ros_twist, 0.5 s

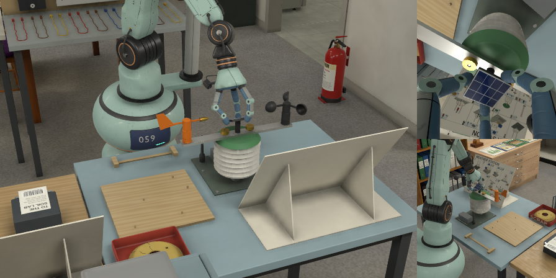R 405 169 213, 43 2 -90, 0 100 2, 54, tips 0 -31 145, 30 16 145, -36 17 146. Base. Camera 1753 -447 979, -81 32 -49, 37 93 0

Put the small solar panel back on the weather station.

twist: {linear: {x: 0.000, y: 0.000, z: 0.018}, angular: {x: 0.00, y: 0.00, z: 0.00}}
gripper: {position: 0.039}
thumb: {thumb_x: 0.000, thumb_y: 0.000, thumb_z: 0.000}
index: {index_x: -0.002, index_y: 0.003, index_z: 0.000}
middle: {middle_x: 0.001, middle_y: 0.002, middle_z: 0.000}
cmd_vel: {linear: {x: 0.000, y: 0.000}, angular: {z: 0.000}}
